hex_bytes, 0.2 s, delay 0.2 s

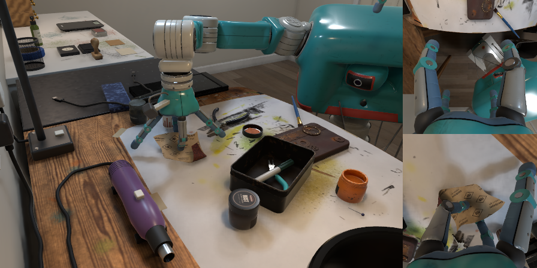R -42 354 549, 2 100 -7, -26 7 96, 5, tips 0 -10 122, 93 0 111, 0 9 121, -94 0 111. L 414 92 620, 0 100 0, -97 0 26, 126, tips 0 73 123, 73 0 123, 0 -73 123, -73 0 123. Camera 369, 1 52 86, 100 -1 0

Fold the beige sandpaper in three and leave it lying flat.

80180681670D7FA7ECE4D8007E280680080080080082180A7F48007F4800800800800800800000800800800800800800800800800800800800
